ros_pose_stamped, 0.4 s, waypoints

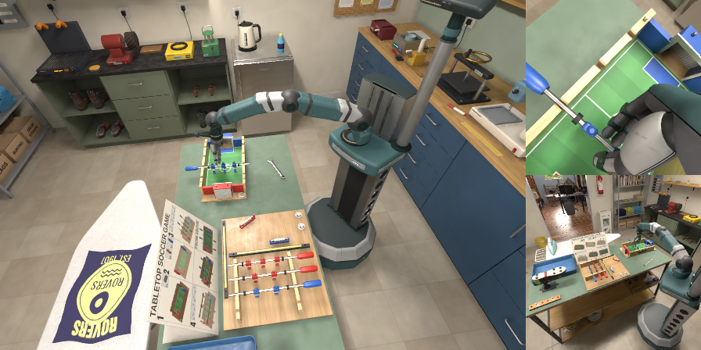R 657 -355 100, 33 50 -80, -38 -71 -60, 18, tips 15 30 124, 21 63 126, 4 64 125. Base. Camera 975 611 1053, -35 -58 -74, -83 56 -4
pose: {position: {x: 0.6571, y: -0.3553, z: 0.1000}, orientation: {x: -0.918, y: 0.240, z: -0.103, w: 0.299}}
gripper: {position: 0.0184}
thumb: {thumb_x: 0.0153, thumb_y: 0.0302, thumb_z: 0.1243}
index: {index_x: 0.0212, index_y: 0.0634, index_z: 0.1258}
middle: {middle_x: 0.0037, middle_y: 0.0638, middle_z: 0.1255}
base: {forward: 0.0000, left: 0.0000, turn_left: 0.000}

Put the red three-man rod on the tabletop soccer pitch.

pose: {position: {x: 0.6623, y: -0.3149, z: 0.1387}, orientation: {x: -0.917, y: 0.240, z: -0.103, w: 0.301}}
gripper: {position: 0.0191}
thumb: {thumb_x: 0.0154, thumb_y: 0.0297, thumb_z: 0.1244}
index: {index_x: 0.0212, index_y: 0.0633, index_z: 0.1258}
middle: {middle_x: 0.0038, middle_y: 0.0640, middle_z: 0.1255}
